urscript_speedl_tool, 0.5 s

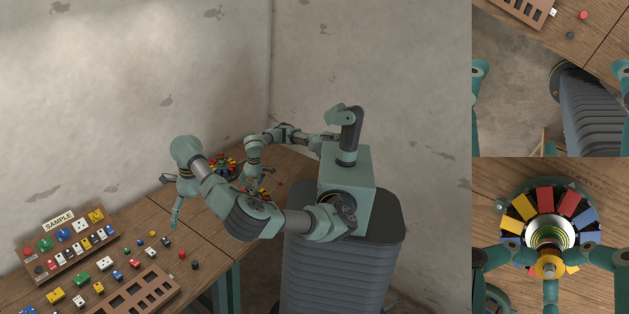R 59 1048 1327, 0 100 0, -75 0 -66, 29, tips 0 -23 132, 19 11 132, -19 12 132. L -152 779 872, 0 100 0, -29 0 96, 142, tips 0 82 147, 71 -41 147, -71 -41 147. Base. Camera 1159, -1 55 84, 100 2 0

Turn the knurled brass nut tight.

speedl(in_tool([-0.001, -0.001, 0.000, 0.00, 0.00, -1.27]), a=5) # right
rq_move(189) # right
set_thumb([0.000, -0.010, 0.002]) # right
set_index([0.011, 0.006, 0.003]) # right
set_middle([-0.011, 0.008, 0.003]) # right
speedl(in_tool([0.000, 0.000, 0.000, 0.00, 0.00, 0.00]), a=5) # left
rq_move(0) # left
set_thumb([0.000, 0.000, 0.000]) # left
set_index([0.000, 0.000, 0.000]) # left
set_middle([0.000, 0.000, 0.000]) # left
set_base([0.000, 0.000, 0.000])
